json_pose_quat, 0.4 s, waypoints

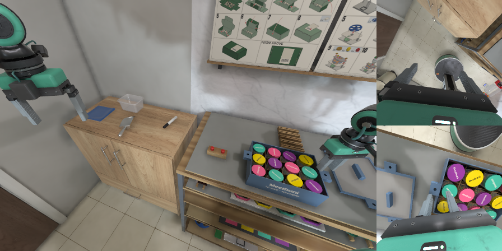R 379 -538 125, 0 0 -100, 7 100 0, 34. L 500 283 333, 0 0 -100, 0 -100 0, 110. Base. Camera 138 -13 569, 76 -10 -64, -14 -99 0
{"right": {"position": [0.379, -0.538, 0.125], "rotation": [0.001, 0.036, 0.999, 0.001], "gripper": 0.034}, "left": {"position": [0.500, 0.283, 0.333], "rotation": [0.000, 1.000, 0.000, -0.001], "gripper": 0.110}, "base": [0.000, 0.000, 0.000]}

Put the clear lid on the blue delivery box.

{"right": {"position": [0.390, -0.686, 0.114], "rotation": [0.000, 0.180, 0.984, -0.002]}, "left": {"position": [0.501, 0.283, 0.333]}}
